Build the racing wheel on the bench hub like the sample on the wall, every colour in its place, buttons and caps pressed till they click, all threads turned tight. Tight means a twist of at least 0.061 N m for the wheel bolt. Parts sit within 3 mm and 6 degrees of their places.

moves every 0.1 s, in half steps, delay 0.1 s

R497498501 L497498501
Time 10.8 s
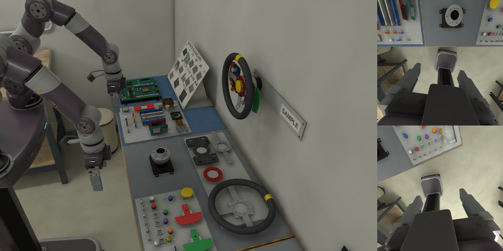C538 R431694427499600499508499400094e383587429 L429692530499600500508500400094e377588527

R497502501 L498502499
R498514499e502516501 L498514499e502516501
R498530499e500532500 L498530499e500532500
R498544499e502544501 L497544501e500544500
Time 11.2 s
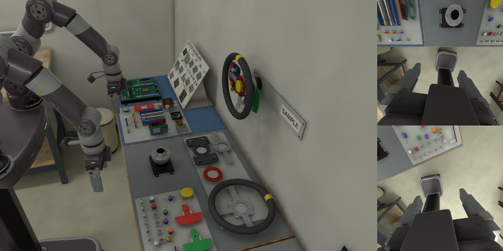C538 R431698427499600499508499400094e384591429 L429696530499600500508500400094e378592527

R497552501e506548500 L497552501e506548500
R497552501e506548500 L497550501e506546500
R498544499e502544501 L498544499e502544501
R498538499e498542499 L498538499e498542499
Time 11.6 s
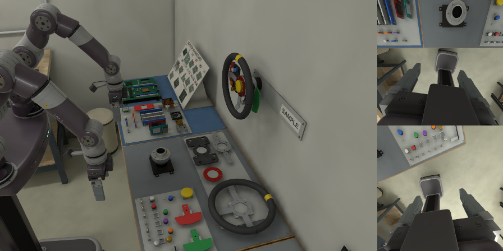C538 R432708427499600499508499400094e384600429 L430706530499600500508500400094e379601527

R496540500e500542500 L496540498e500544500
R496538500e500542500 L496540500e500542500
R498540499e502542501 L497540501e502542501
R500538500e500542500 L497540501e500542500
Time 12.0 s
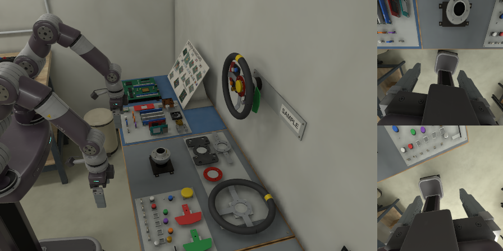C538 R431716427499600499508499400094e384607429 L429714530499600500508500400094e378608527

R497538501e498542499 L498538499e498542499
R497530501e493540501 L498528499e494540500
Re494524500 L498514499e494524500
R498502499
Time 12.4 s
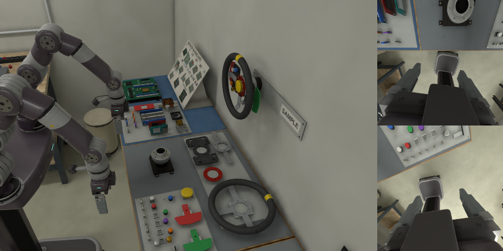C538 R431723428499600499508499400094e383617430 L429722530499600500508500400094e377618527

hold
hold
hold
hold
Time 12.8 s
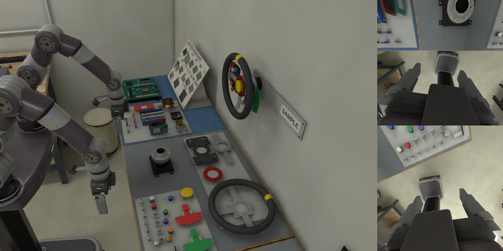C538 R431723427499600499508499400094e383617429 L429721530499600500508500400094e377618527

B503500501
L497498501 B511500504
B522499507
B532499511
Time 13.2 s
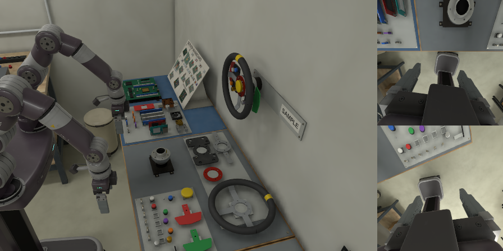C538 R435723429500600499509499400094e388617430 L432721531499600500509500400094e381618528

B541499514
B549499517
B556499519
B560500520
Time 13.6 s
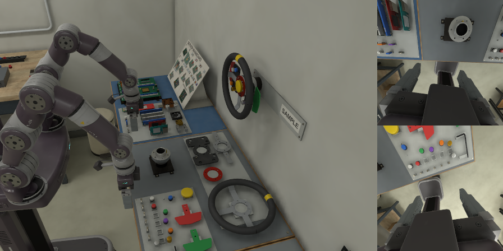C538 R454723434499600499513499401094e403617433 L447721536499600500513500401094e393618530

B563500521
B565499522
B564499522
B562499521
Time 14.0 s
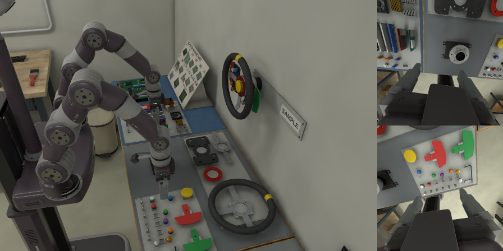C538 R487723446499600499520499402094e439617442 L473722547499600500520500402094e422618538

B558499520
B552499518
B545500516
B536500513
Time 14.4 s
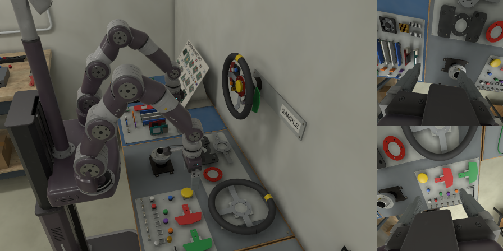C538 R511723456499600499525499403094e463616450 L491722556499600500525500403094e440618545

B527499509
B517499505
hold
R494498498
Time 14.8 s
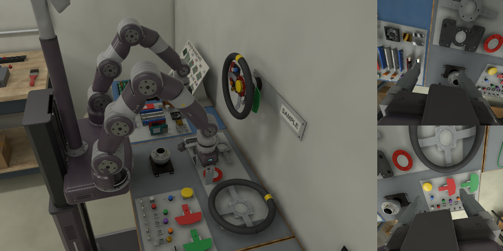C538 R519723460499600499527499404094e471616452 L498722560499600499527500404094e446617547

hold
hold
hold
hold
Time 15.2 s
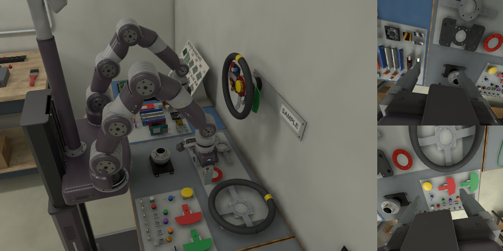C538 R518723460500600499526499404094e471617452 L497721560499600500526500404094e447618547

hold
hold
L496498498500498500460
L502506501500492500460
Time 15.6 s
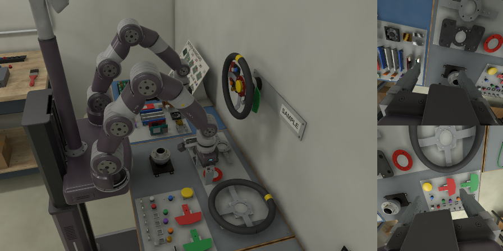C538 R519723460499600499526499404094e471617452 L497721560499600500527500404093e447618547

L508516501500482500460
L518532503500460500484
L528550505501438498500
L537566509499418497500
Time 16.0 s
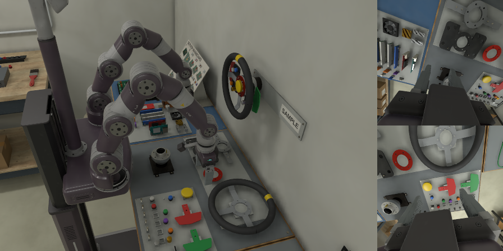C538 R519723460499600499526499404094e471617452 L500727560499600500546500411046e450620548

L544576509499404497500
L546582510501398498500
L547584511501396498500
L552582511501400498500
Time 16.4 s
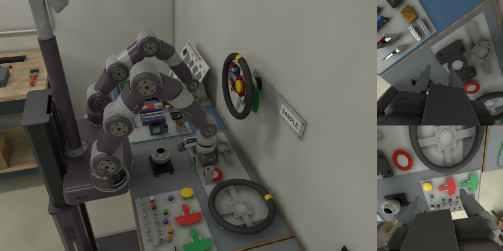C538 R519723460499600499526499404094e471617452 L510743562499600500592501461046e464631551

L559576514502408496500
L573568517502430496500
L586558522500452496500
L593546525499474497500
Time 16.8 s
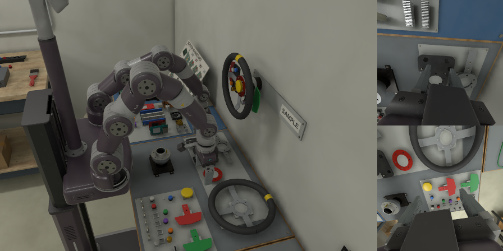C538 R519723460500600499526499404094e471617452 L526760566499600500598501521046e479652555

L593536525501490498500
L578524521
L559514515
L535504510
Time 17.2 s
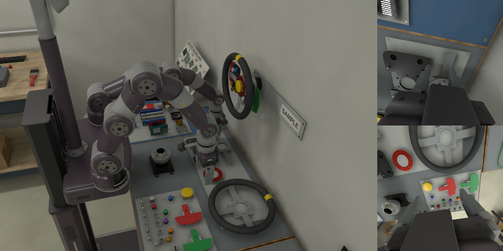C538 R519723460499600499526499404094e471616452 L541766570499600500597501526046e485668556

L517500505
L507498503
hold
hold
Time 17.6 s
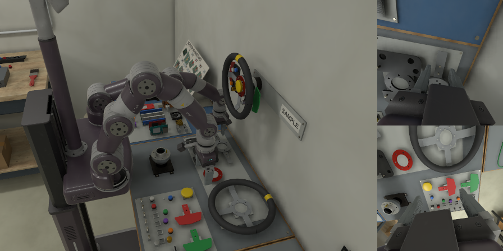C538 R519723460499600499526499404094e471616452 L545767571500600500597500526046e486674557

hold
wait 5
L496496498
hold
hold
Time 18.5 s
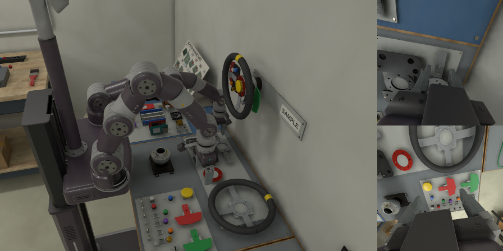C538 R519723460499600499526499404094e471617452 L545767571500600500597500526046e486674557

hold
L495506502500500500490
L492514503
L493520501
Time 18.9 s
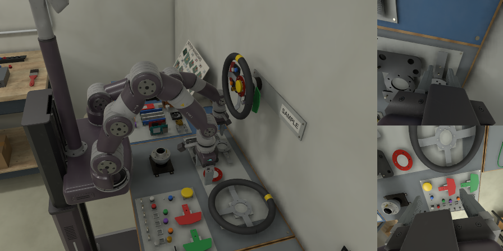C538 R519723460499600499526499404094e471617452 L544768571500600500597500526036e486675557

L496522500
L497518501
L497512501
L498504499
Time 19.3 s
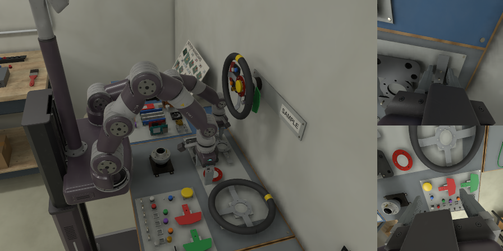C538 R519723460499600499526499404094e471617452 L544772571500600500597500526036e486677557

hold
hold
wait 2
L497498501500500500464
hold
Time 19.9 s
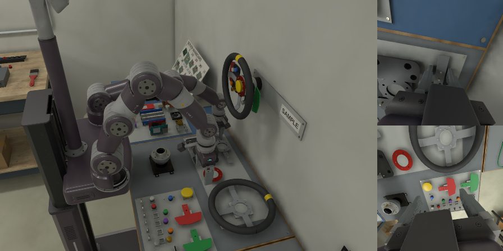C538 R519723460499600499526499404094e471617452 L544772571500600500597500526028e487678557

hold
hold
L496494498
L496484498
L484470496
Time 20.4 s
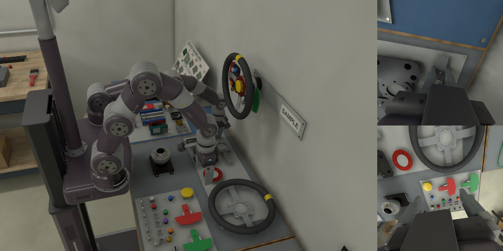C538 R519723460499600499526499404094e471617452 L544772571500600500597500526023e486677557

L463460489
L437458480
L408462471
L392464464
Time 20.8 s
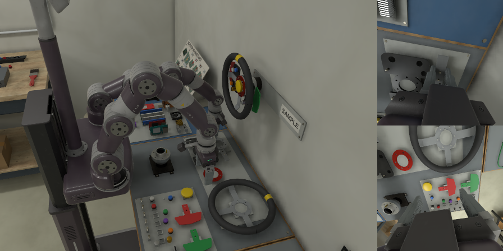C538 R519723460499600499526499404094e471616452 L535765569501600501597499526023e481659556

L386462455
L389460450
L392456447
L394456448
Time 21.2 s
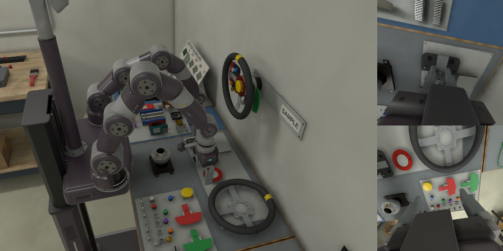C538 R519723460499600499526499404094e471617452 L512757560501600501597499526023e471640550

L392460447
L389468450
Re502502501 L386478455497500501500e451450478
L388488463
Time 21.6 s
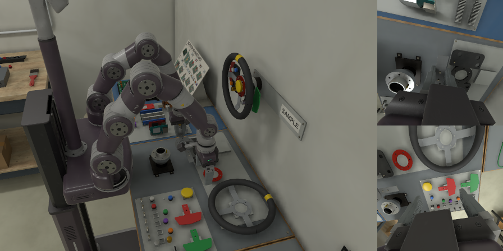C538 R519723460499600499526499404094e471617452 L490749550501600501597499526023e458627545

L396496468
L415504476
L439510481
Re501500498 L465514490e495510496
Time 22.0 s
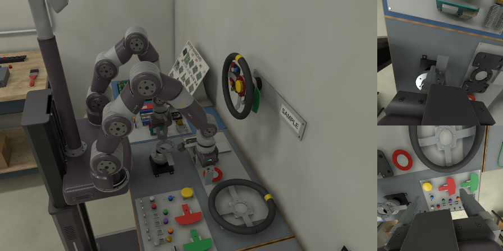C538 R519723460499600499526499404094e471617452 L471749544501600500597499526023e453624542

L484512496e498512499
L494508498e502508501
L498502499e502502501
Le500500500
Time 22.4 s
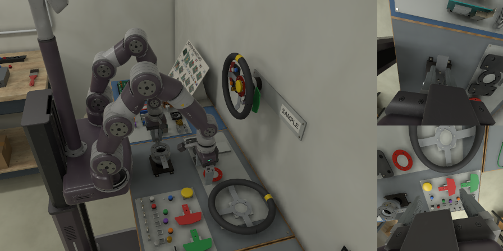C538 R519723460499600499526499404094e471617452 L468752543500600500597500526023e453626542

hold
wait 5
L498500499
L499502502
L499504502
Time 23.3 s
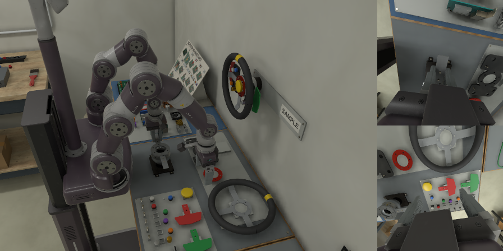C538 R519723460499600499526499404094e471617452 L468752543500600500597500526023e454626542

L499508502
L499510502
L499510502
L498508499
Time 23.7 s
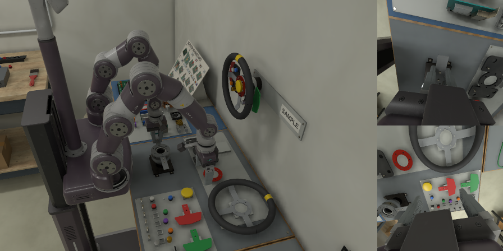C538 R519723460499600499526499404094e471617452 L468754544500600500597500526023e456628543

L498508499
L498510499
L498510499
L498510499
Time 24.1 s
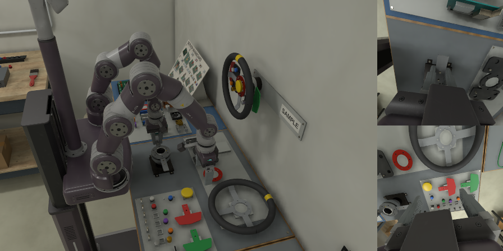C538 R519723460499600499526499404094e471617452 L468757543500600500597500526023e458630543

L500508500
L500504500
L498502499
hold
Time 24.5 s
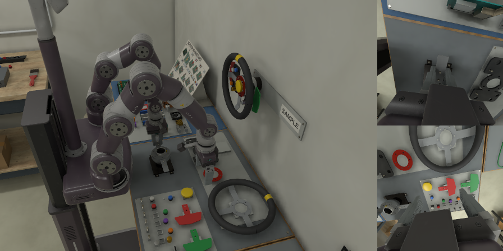C538 R519723460499600499526499404094e471617452 L468758543500600500597500526023e458631543

hold
L498498499
hold
hold
hold
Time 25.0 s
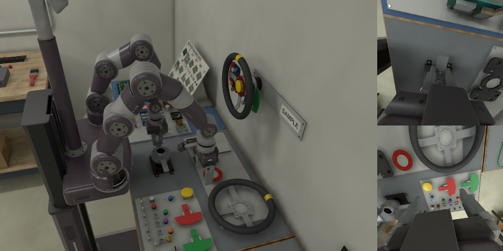C538 R519723460499600499526499404094e471617452 L468758543500600500597500526023e458631543

R494506498500508500500 L498500499500500500523
R491516496500520500500 L498502499
R482534491500538500500
R474550485500558500500e511506500 L497498501e487500499
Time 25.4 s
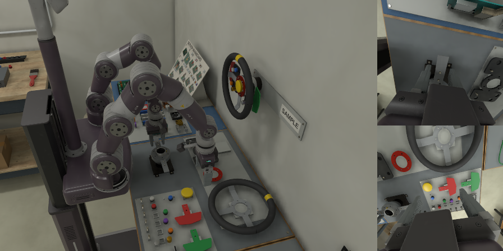C538 R518726459499600499517499401094e473618452 L468758543500600500597500526046e458631543

R465566479500578500500e528518496 L497488501e478492500
R460578477501590498500 L496476505500502500500e475480503
R456584475501596498500 L495458522500504500500e465466512
R459584474500598500500 L493446543500508500500e450458523
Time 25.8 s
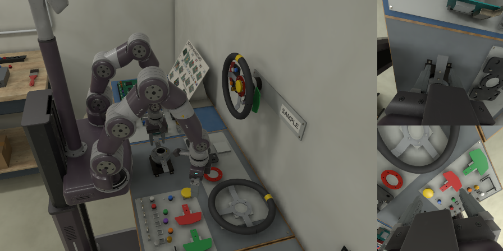C538 R512738456499600500469500405094e478621452 L468756544500600500597500525046e455630543

R463580478500594500500 L491440570500516500500e440456536
R470576483499588497500 L487442594502524501500e441464543
R479564489499574497500 L484448612502528501500e449472546
R487550495501556498500 L485454621502530501500e458482545
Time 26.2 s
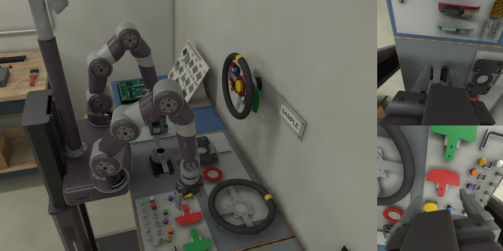C538 R505756451500600500416500446094e489631450 L467744557501600499599499515046e443621549

R494532498500534500500 L484456623504530502500e463490543
R496516498500518500500 L484458623504530502500
R498504499 L484460619504528502500
R498500499 L483462610503526503500
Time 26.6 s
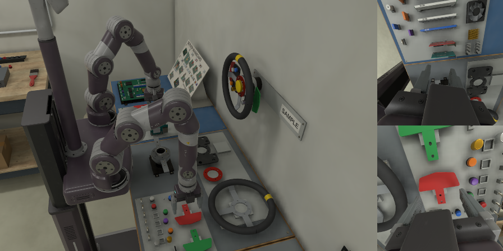C538 R503764451500600500404500474094e494638450 L464734585501600499600499491046e434618561

L487468590503522503500
R498500499500500500500 L492476568502518501500
L493484543502512501500
L495490524502506501500
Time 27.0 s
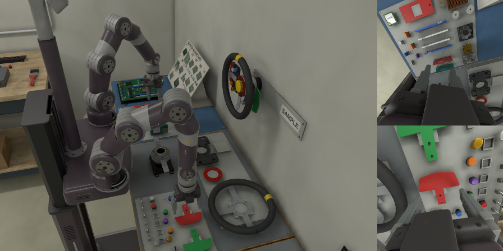C538 R503764451500600500404500474094e494638450 L462729602501600499597499476046e432619566

L496494509
hold
hold
hold
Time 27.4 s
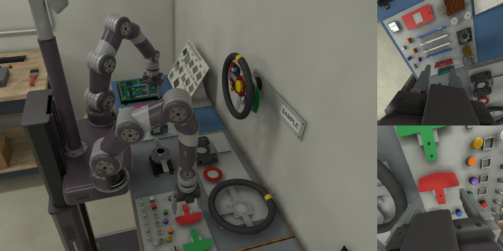C538 R503764451500600500404500474094e494638450 L462728604500600500597500475046e432619567

hold
hold
R496498498
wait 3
R499506502500500500460
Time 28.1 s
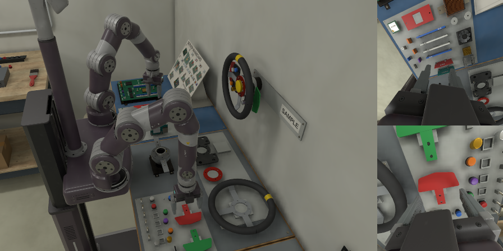C538 R503764451500600500404500474094e494638450 L462728604500600500597500475046e432619567

R498514506500500500460e496516505 Le500498500
R498520506501500498460
R497522503501500498474 L498500499
R497518501
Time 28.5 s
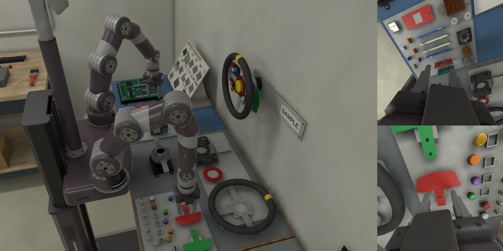C538 R503768452501600500404501474032e495642451 L462728604500600500597500475046e432619567

R498514499
Re486510498
Re484506498
Re482504497
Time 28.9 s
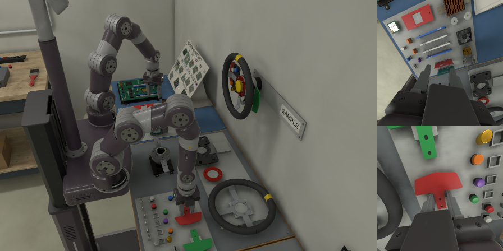C538 R503770452501600500404501474032e496643451 L462728604500600500597500475046e432619567

R498500499
Re482504497
Re481502499
Re481502499
Re481502499
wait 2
R498498499500498500467
